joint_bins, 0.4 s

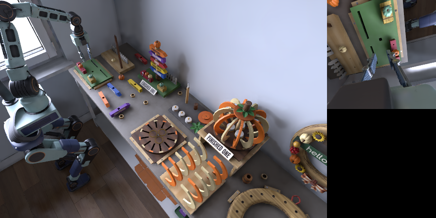R joints -64 26 -52 107 25 59 92, 444 179 119, -1 1 -100, -100 0 1, 38. Torso joints 219. Base. Camera 90 -1091 1053, 39 49 -78, 77 -64 -1

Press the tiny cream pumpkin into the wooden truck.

179 165 144 78 146 146 103 70 128 128 128 128
